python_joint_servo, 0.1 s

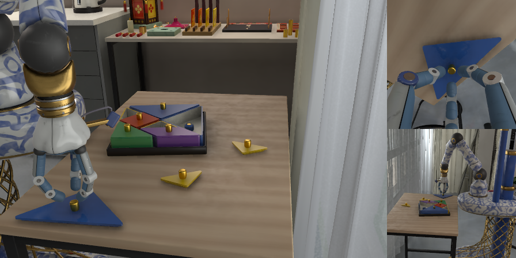R joints 12 33 -32 122 31 34 12, 359 -242 50, 0 0 -100, 21 -98 0, 24, tips 0 -20 146, 18 10 147, -18 10 147. Torso joints 487. Base. Camera 698 -759 409, -20 90 -40, 98 20 -3
arm.servo_j([0.209, 0.573, -0.558, 2.122, 0.540, 0.592, 0.205])
arm.gripper.move(0.024)
arm.move_thumb(0.000, -0.020, 0.146)
arm.move_index(0.018, 0.010, 0.147)
arm.move_middle(-0.018, 0.010, 0.147)
torso.move(0.487)
base.move(0.000, 0.000, 0.000)

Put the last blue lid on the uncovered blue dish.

arm.servo_j([0.238, 0.607, -0.523, 2.124, 0.574, 0.554, 0.178])
arm.gripper.move(0.016)
arm.move_thumb(0.000, -0.016, 0.146)
arm.move_index(0.014, 0.007, 0.147)
arm.move_middle(-0.014, 0.007, 0.147)
